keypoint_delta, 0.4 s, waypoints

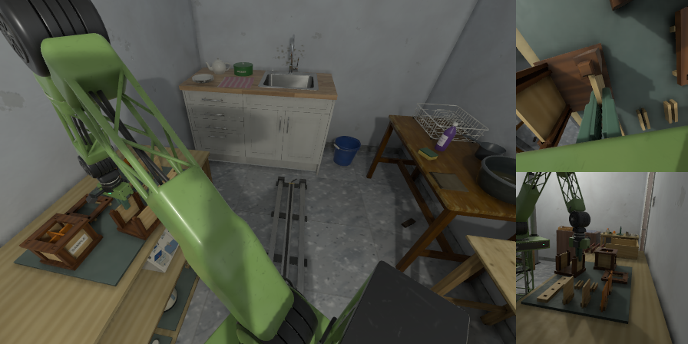R -538 683 579, 0 100 0, -95 0 32, 5. Base. Camera 767, 0 64 76, 100 0 0

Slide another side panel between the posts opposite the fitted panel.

R500500500519500493481500506 B500500500
